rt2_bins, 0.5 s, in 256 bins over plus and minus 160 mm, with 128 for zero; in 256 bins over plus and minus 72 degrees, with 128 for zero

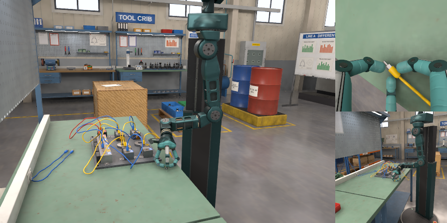R 314 -151 857, 53 11 -84, -82 -17 -54, 24, tips 0 -21 137, 17 10 136, -17 10 136. Base. Camera 1430 17 1414, -96 -15 -24, -16 99 2

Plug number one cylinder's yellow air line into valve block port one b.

0 128 128 128 128 128 128 234 128 134 128 123 125 129 133 125 128 128 128 128
